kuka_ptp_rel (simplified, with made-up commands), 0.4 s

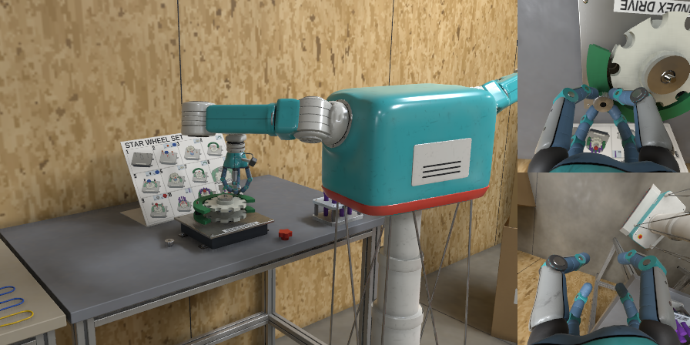R joints 52 102 -69 137 86 -68 -29, 280 -402 1002, 0 -1 -100, 20 98 -1, 56, tips 0 -35 123, 34 0 123, 0 35 123, -34 0 123. L joints 70 62 -76 98 -93 78 -161, 471 292 977, -1 0 -100, -85 52 1, 25, tips 0 19 122, 19 0 122, 0 -20 123, -19 0 122. Torso joints 536. Base. Camera -1125 1016 1494, 86 -44 -25, -45 -89 0

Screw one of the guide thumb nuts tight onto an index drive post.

R: PTP_REL {A1 0.11, A2 0.10, A3 0.08, A4 0.02, A5 0.20, A6 -0.09, A7 -0.08}
R: GRIP(55.4)
L: PTP_REL {A1 0.38, A2 -0.18, A3 -0.11, A4 -0.17, A5 0.13, A6 0.43, A7 48.13}
L: GRIP(31.4)
L: SET_thumb({thumb_x 0.0, thumb_y 1.2, thumb_z -0.9})
L: SET_index({index_x 2.4, index_y 0.0, index_z 0.3})
L: SET_middle({middle_x 0.0, middle_y -2.8, middle_z 0.4})
L: SET_ring({ring_x -2.6, ring_y 0.0, ring_z 0.3})
SET_torso({t1 -1.0})
